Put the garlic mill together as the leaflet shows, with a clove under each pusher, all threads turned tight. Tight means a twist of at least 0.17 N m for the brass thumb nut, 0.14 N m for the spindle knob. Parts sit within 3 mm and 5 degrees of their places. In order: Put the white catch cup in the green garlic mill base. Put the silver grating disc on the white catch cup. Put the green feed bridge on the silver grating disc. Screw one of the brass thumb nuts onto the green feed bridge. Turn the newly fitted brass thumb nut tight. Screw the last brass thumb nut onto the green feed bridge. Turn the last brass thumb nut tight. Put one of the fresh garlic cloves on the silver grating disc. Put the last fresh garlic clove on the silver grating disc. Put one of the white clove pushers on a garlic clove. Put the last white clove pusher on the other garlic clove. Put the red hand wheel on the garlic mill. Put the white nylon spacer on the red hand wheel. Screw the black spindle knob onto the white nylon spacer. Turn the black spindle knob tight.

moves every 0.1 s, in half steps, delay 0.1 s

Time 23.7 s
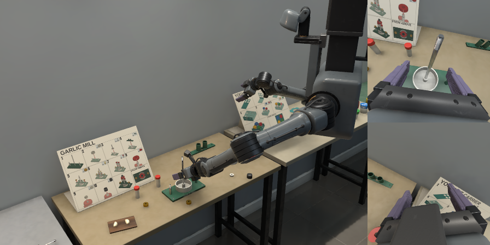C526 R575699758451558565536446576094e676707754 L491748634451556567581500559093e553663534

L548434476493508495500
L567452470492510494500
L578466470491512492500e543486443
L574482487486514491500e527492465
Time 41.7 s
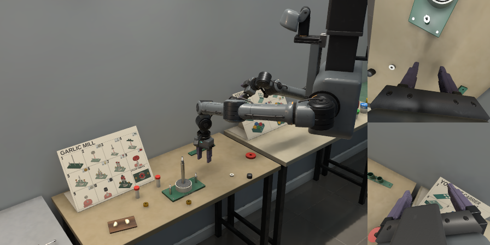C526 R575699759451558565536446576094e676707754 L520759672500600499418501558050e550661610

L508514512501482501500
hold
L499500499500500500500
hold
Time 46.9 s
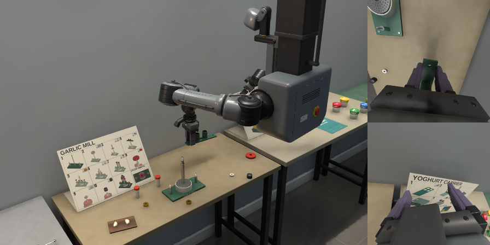C526 R588699778482558579564446554094e678707733 L501740687499600501452499588034e483645624

L492426416499510499500e488432414
L491434424497508497500e494442422
L495450446499506499500
L498468464499504499500
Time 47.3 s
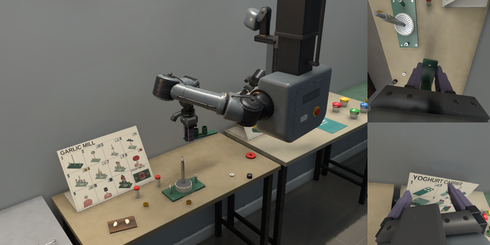C526 R588700778482558579564446554094e678707733 L500724669500600501458499591034e479630602

L500484482
hold
hold
hold
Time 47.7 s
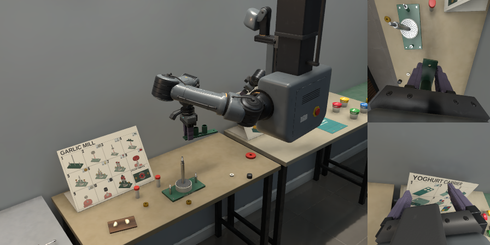C526 R588699778482558579564446554094e678707733 L499722667500600500459500591034e479629600

B500501501
B499508511
B498521528
B497534544
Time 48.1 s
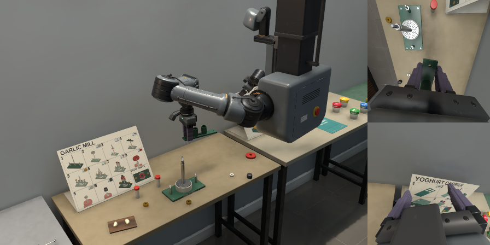C526 R583699777480558579563446556094e676707733 L498722663500600500457500590034e479629597

B497542554
B497542554
B497535545
B498522528
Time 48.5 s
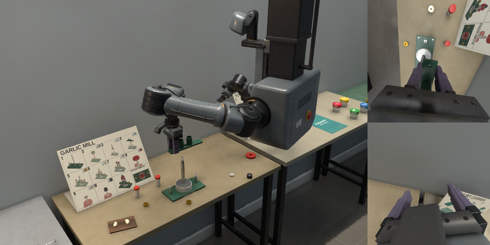C526 R547700755468558575554446565094e648707729 L480722630500600500443500582034e473629565

hold
hold
L506518516 B500500500
L505532514500502500500
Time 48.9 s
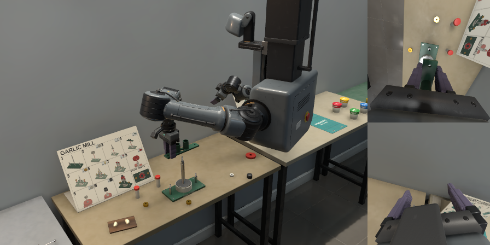C526 R541699752466558574551446566094e638707726 L479722624500600501441500580034e472629554

L500522506
L501508504
hold
hold
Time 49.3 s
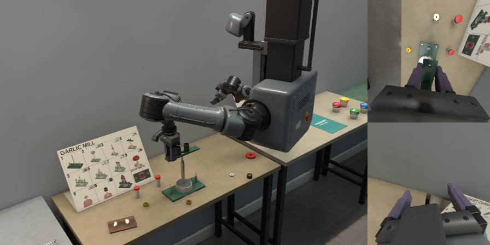C526 R540699751466558574551446567094e638707726 L479727625500600500441500581034e471632556

hold
hold
hold
L496510496
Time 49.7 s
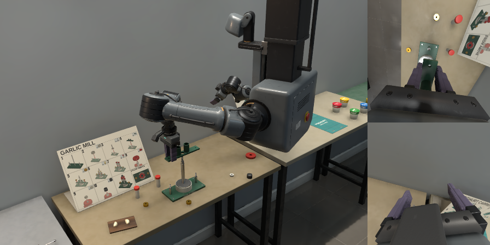C526 R540699750466558574551446567094e638707726 L479727625500600500441500581034e471632556

L493522493
L496532493500502500500
L500536497
L500532500500500500500
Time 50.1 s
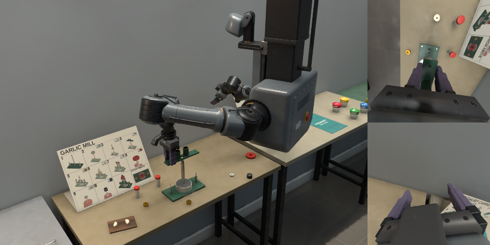C526 R540700750466558574551446567094e638707726 L478732623500600500442500581034e471634556

L500522500
L500510500
hold
hold
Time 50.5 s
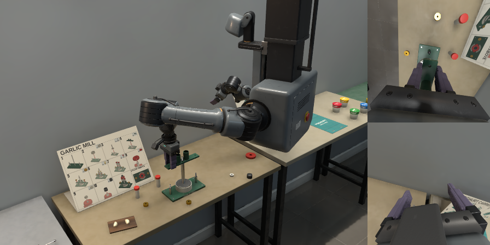C526 R540699750466558574551446567094e638707726 L478736624500600500442500581034e470637557

L500506500
L500512500
L500512500
L500510500
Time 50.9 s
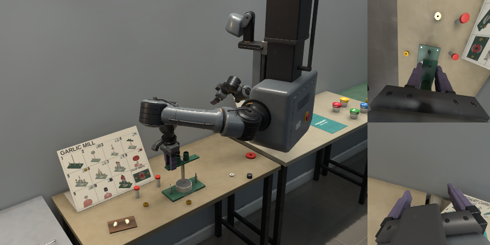C526 R540699750466558574551446567094e638707726 L478738624500600500441500581034e470638557

L500506500
hold
hold
L504504502
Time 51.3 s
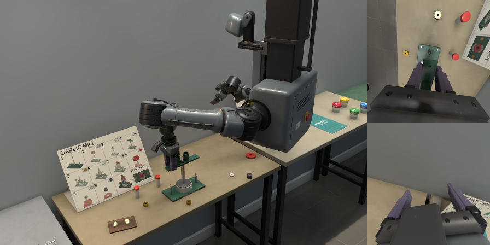C526 R540700750466558574551446567094e638707726 L478739624501600501441500581034e470639557

L505504503
hold
hold
L495498497
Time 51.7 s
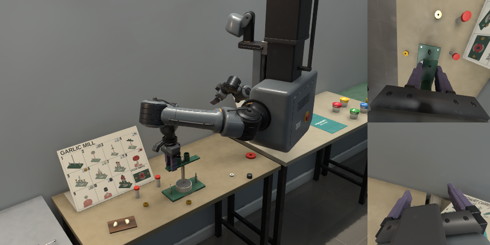C526 R540699750466558574551446567094e638707726 L478740624500600500442500581034e470639558

L491498492e502492493
L492498494
L495498497
L496498501
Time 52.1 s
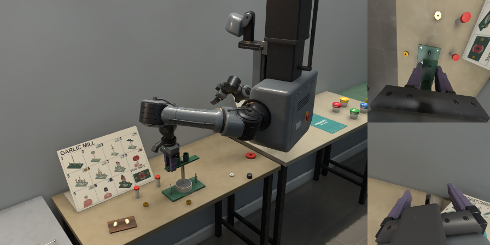C526 R540699751466558574551446567094e638707726 L478739624500600500442500581034e470638558

L497498505
L497498505
hold
L504498496
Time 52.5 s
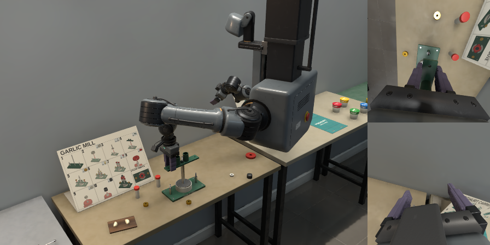C526 R540700750466558574551446567094e638707726 L477739624500600500442500581034e470638559

L508498491
L506500492
hold
L500502500
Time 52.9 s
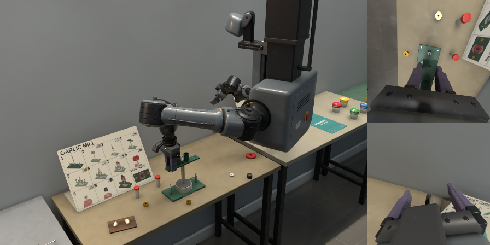C526 R540699751466558574551446567094e638707726 L478739623500600500441499581034e470638557

L497504503
L497504503
hold
hold
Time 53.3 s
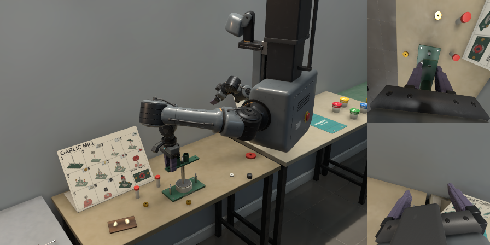C526 R540699750466558574551446567094e638707726 L478740624500600500441500581034e470638558

hold
L500522500500500500500
L500546500499500501500
L501564501497500503500
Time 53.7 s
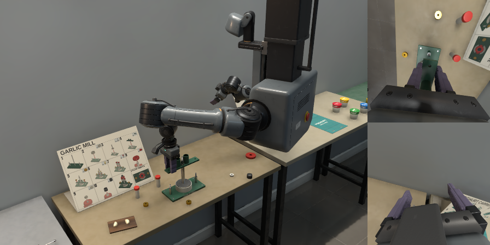C526 R540699750466558574551446567094e638707726 L478744624500600499441500581034e470639559

L500570503498500504500
L500562500
L500544500e501522516
L500530500500500500500
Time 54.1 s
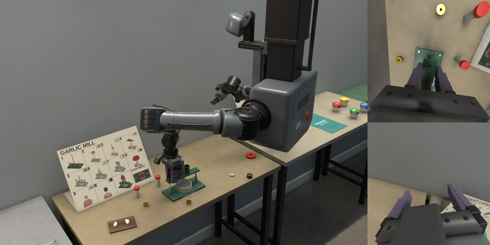C526 R540700750466558574551446567094e638707726 L478759624497600498441500581034e469648565

L500518500
L499510499
hold
hold
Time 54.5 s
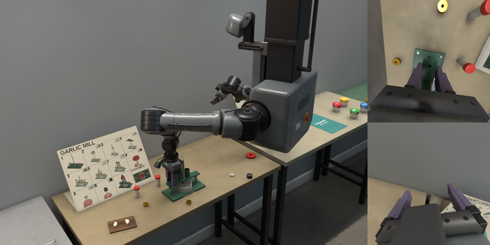C526 R540699750466558574551446567094e638707726 L478761624498600498442500581034e469650565

hold
L500508500
L500516500
L499520499
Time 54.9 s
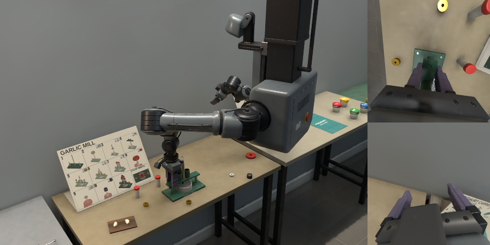C526 R540699750466558574551446567094e638707726 L478763624497600498441500581034e469650566

L499518499
hold
hold
L500500500500500503500
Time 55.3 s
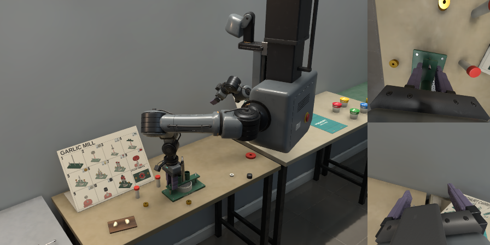C526 R540699750466558574551446567094e638707726 L478766624498600498442500581034e469653566

hold
hold
L499502499499500501512
hold
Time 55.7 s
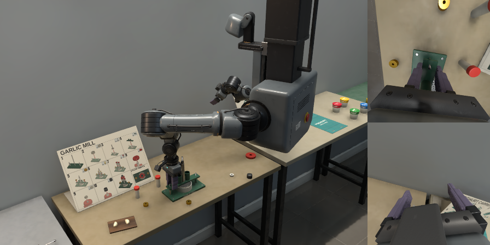C526 R540699750466558574551446567094e638707726 L478765624497600499442500581034e469653566

hold
hold
hold
hold
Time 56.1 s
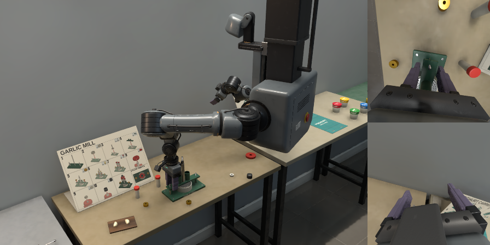C526 R540700750466558574551446567094e638707726 L478766623497600498442500581046e469653566

L500496503
L500478503
L499462499
L491464492
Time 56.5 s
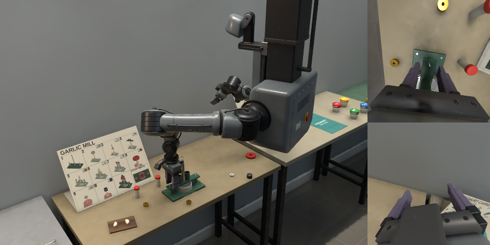C526 R540699751466558574551446567094e638707726 L478763624497600498442500581046e469652566

L480476486
L456490472500498500500
L432500457500492500500e500508446
L414510443500478497500e502520439
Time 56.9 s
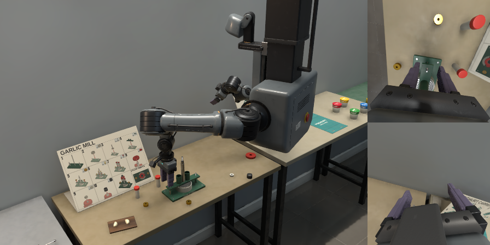C526 R540699751465558574551446567094e638708726 L470758619496600498440499580046e469648560

L408518440502464496500e503520444
L417520446503462497500e504516456
L432518454501466499500e503510473
L454520469501476501500
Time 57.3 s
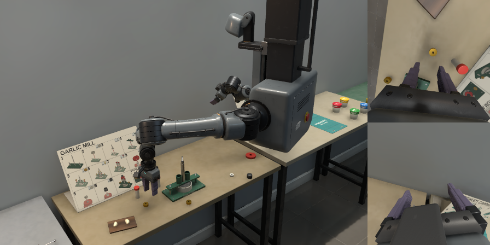C526 R540699750465558574551446567094e638707726 L452762607500600499422500563046e469652549

L473522484501486501500
L489516494500494500500
L497506500500498500500
hold
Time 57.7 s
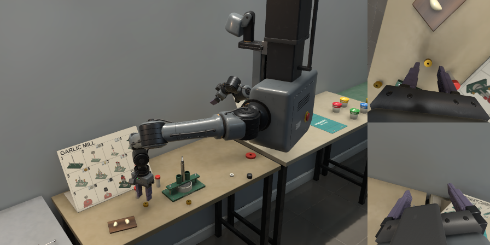C526 R540700750466558574551446567094e638706726 L446766604500600499417500555046e470655547

L500500500
hold
hold
L503514500
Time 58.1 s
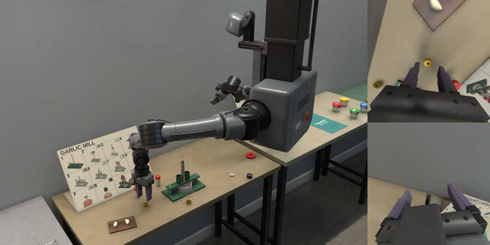C526 R540699750466558574551446567094e638706726 L446766604500600499417500555046e470655547

L503532500
L503542500501500499500
L503544500
L501536499
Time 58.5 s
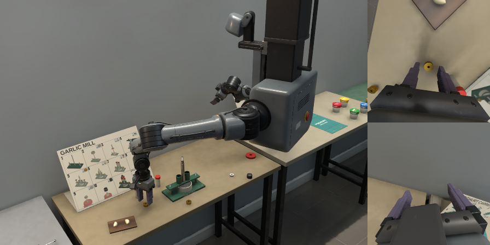C526 R540699750466558574551446567094e638706726 L447773604500600500417500555046e470658549

L500524500
L500512500
hold
hold
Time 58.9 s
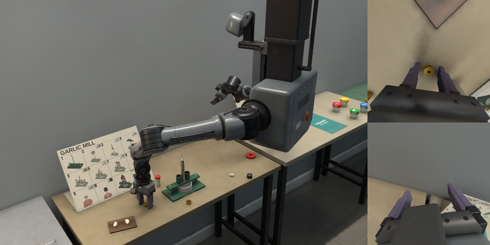C526 R540699750466558574551446567094e638706726 L447777603500600500417500555046e470661550

hold
L499498501500500500460
L499500501500500500460
L500500500500500500460
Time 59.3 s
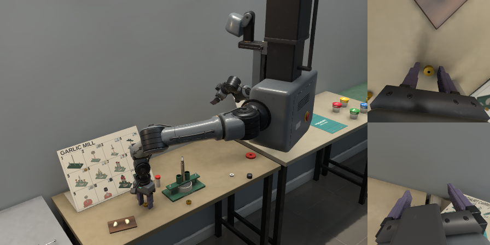C526 R540699750466558574551446567094e638706726 L447777604500600500417500555046e470661550

hold
L500500500500500500470
hold
L500496500
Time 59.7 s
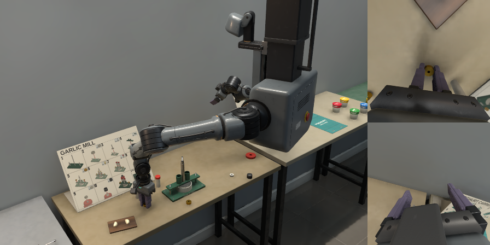C526 R540699750466558574551446567094e638707726 L447777603500600500417500555023e470661550

L500478500
L500456500
L504430504500502500500e501460480
L509412510500506500500e500450482
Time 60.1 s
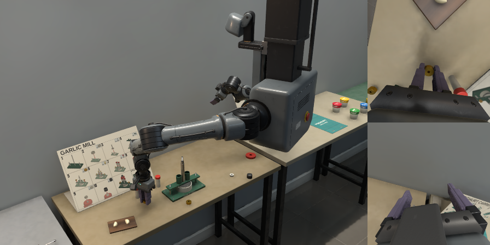C526 R540699750465558574551446567094e638707726 L447770604500600500417500555023e470659548

L521416524500514500500e500454492
L533430540500520500500e499464511
L552448561499528499500e495472534
L562460576499536499500e494476553
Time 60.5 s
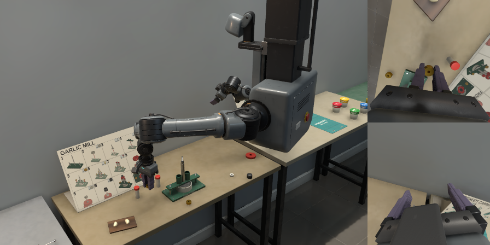C526 R540700750466558574551446567094e638707726 L453753610499600501424499565023e470649547

L570468585500542500500e495478563
L573470585500544500500e499480574
L573470585500542500500
L572470586500542500500
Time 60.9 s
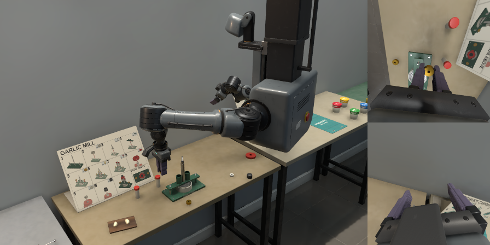C526 R540699750466558574551446567094e638707726 L469746629500600500449500586023e469644561

L573470588500542500500
L572472583500542500500e518478586
L567476566500536500500
L564480545500530500500
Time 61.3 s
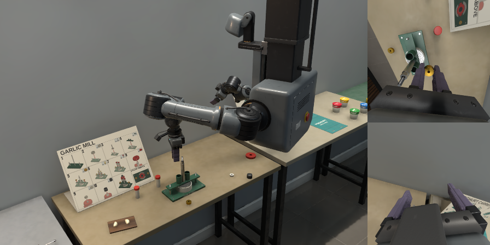C526 R540699751466558574551446567094e638707726 L486739649499600500481500598023e473639583

L566486516501524499500
L569494490501520499500
L565508474500516500500
L556524469499510499500
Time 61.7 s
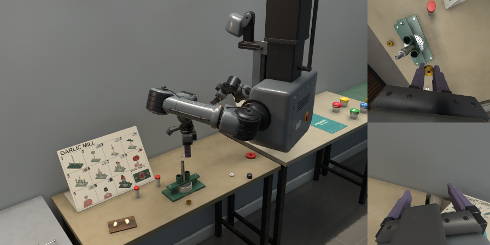C526 R540699750466558574551446567094e638707726 L499737649499600501496499600023e474638586

L538544477499506499500e500522508
L521560487500504500500e499532511
L509562495e499538511
L503552497e500532508
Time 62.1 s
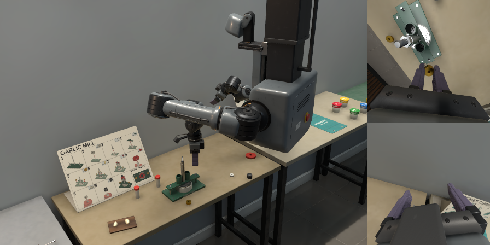C526 R540700750466558574551446567094e638707726 L507748645500600500500500600023e474643588

L500530500
L499512501
L500502500
hold
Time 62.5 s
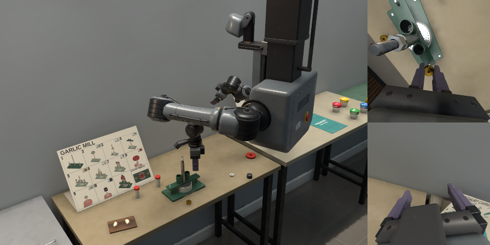C526 R540699750466558574551446567094e638707726 L507754645500600500500500600023e474648590

hold
hold
hold
L499510501
